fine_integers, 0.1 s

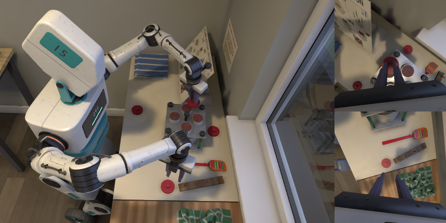R 520 -121 193, 0 0 -100, 98 -17 0, 40. L 518 291 209, 10 18 -98, 87 -50 0, 18. Base. Camera 558 -571 1172, -12 61 -78, 97 25 5
51992,-12052,19259,24067,20178,10,3992,51810,29142,20904,-26226,-15106,-2697,1812,0,0,0

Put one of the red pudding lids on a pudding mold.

51995,-12043,19287,24067,20179,11,3992,50412,27844,20384,-26216,-15086,-2685,0,9,16,-1
